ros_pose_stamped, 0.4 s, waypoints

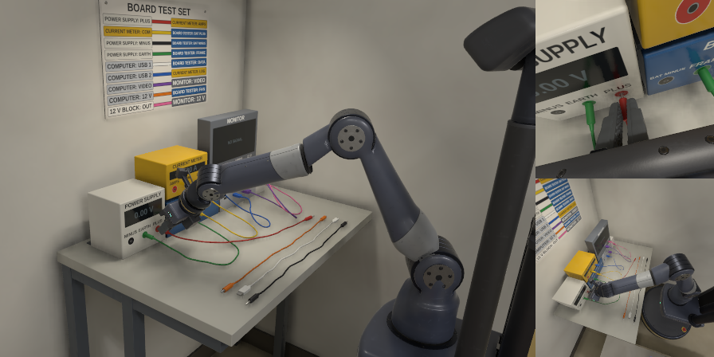R 695 215 52, 68 0 -73, -1 -100 0, 9. Base. Camera -85 1008 569, 49 -81 -32, -85 -53 6
pose: {position: {x: 0.6946, y: 0.2147, z: 0.0517}, orientation: {x: 0.930, y: -0.005, z: 0.368, w: 0.001}}
gripper: {position: 0.0090}
base: {forward: 0.0000, left: 0.0000, turn_left: 0.000}

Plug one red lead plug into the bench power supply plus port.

pose: {position: {x: 0.7094, y: 0.2148, z: 0.0532}, orientation: {x: 0.926, y: -0.005, z: 0.377, w: 0.000}}
gripper: {position: 0.0000}
base: {forward: -0.0004, left: 0.0000, turn_left: 0.000}
